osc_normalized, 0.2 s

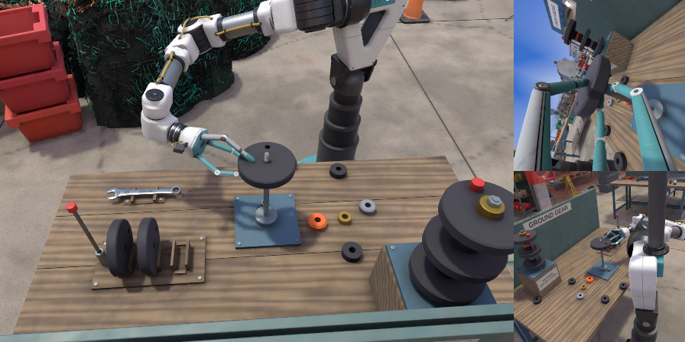R 322 -525 236, 75 65 -14, -15 -5 -99, 14, tips 0 -28 198, 4 4 199, -3 5 198. Base. Camera 982 -777 971, -63 26 -73, 39 92 -1

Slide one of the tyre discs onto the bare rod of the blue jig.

[0.007, -0.004, -0.265, 0.001, -0.001, 0.063, 0.52, 0.000, 0.000, 0.000, 0.000, 0.000, 0.000, 0.000, 0.000, 0.000, 0.000, 0.000, 0.000]
